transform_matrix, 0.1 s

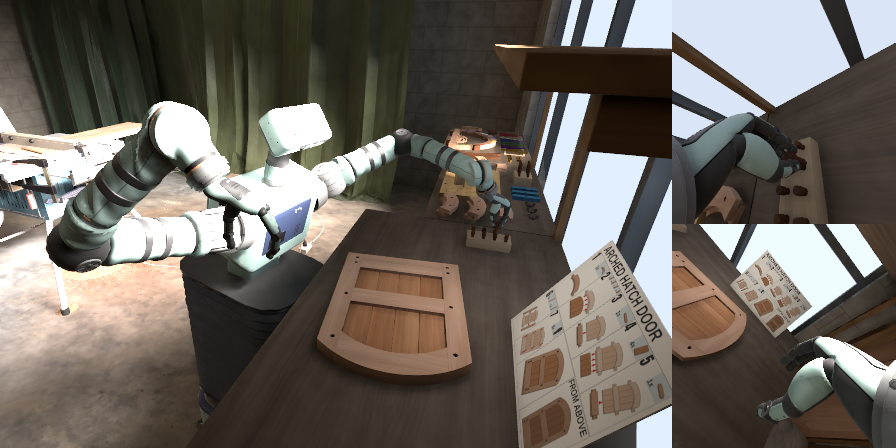R 401 -385 346, 0 0 -100, 96 29 0, 59, tips 12 3 104, 18 75 105, 3 75 105. L 623 496 106, 0 1 -100, -70 -72 -1, 6, tips 13 -28 104, 20 -46 106, 5 -46 105. Base. Camera 805 -761 641, -49 76 -43, 83 55 1
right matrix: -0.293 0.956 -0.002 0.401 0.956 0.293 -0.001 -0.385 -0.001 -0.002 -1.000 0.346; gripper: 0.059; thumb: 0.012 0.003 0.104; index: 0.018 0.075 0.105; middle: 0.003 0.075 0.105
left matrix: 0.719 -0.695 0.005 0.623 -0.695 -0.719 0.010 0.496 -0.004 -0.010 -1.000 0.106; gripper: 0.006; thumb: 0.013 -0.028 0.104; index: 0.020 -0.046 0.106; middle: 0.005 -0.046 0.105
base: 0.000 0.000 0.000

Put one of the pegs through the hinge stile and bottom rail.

right matrix: -0.293 0.956 -0.002 0.401 0.956 0.293 -0.001 -0.385 0.000 -0.002 -1.000 0.347; gripper: 0.058; thumb: 0.013 0.003 0.104
left matrix: 0.555 -0.832 0.001 0.603 -0.832 -0.555 0.002 0.432 -0.002 -0.002 -1.000 0.107; gripper: 0.000; thumb: 0.014 -0.037 0.102; index: 0.018 -0.040 0.104; middle: 0.005 -0.043 0.103
